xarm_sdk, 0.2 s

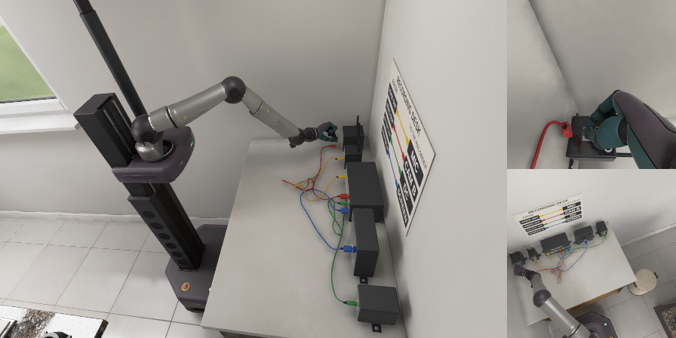R 755 328 49, 76 4 -64, 16 96 25, 0, tips 15 40 124, 16 54 125, 7 43 75, -10 40 66, -21 39 60. Base. Camera 694 -759 911, -24 70 -68, 97 16 -18
arm.set_servo_cartesian([755.0, 327.6, 49.1, 158.8, 46.4, 154.9])
arm.set_gripper_position(0)
arm.move_thumb(15.2, 40.1, 124.4)
arm.move_index(16.2, 54.5, 125.3)
arm.move_middle(6.5, 43.5, 74.6)
arm.move_ring(-9.6, 40.2, 66.1)
arm.move_little(-21.4, 39.2, 59.6)
base.move(0.0, 0.0, 0.0)

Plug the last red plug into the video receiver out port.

arm.set_servo_cartesian([751.2, 326.9, 48.2, 162.9, 47.1, 158.9])
arm.set_gripper_position(140)
arm.move_thumb(15.2, 23.9, 124.3)
arm.move_index(15.2, 69.6, 125.2)
arm.move_middle(6.5, 43.5, 74.7)
arm.move_ring(-9.7, 40.2, 66.2)
arm.move_little(-21.3, 39.0, 59.2)
base.move(0.2, 0.0, 0.0)
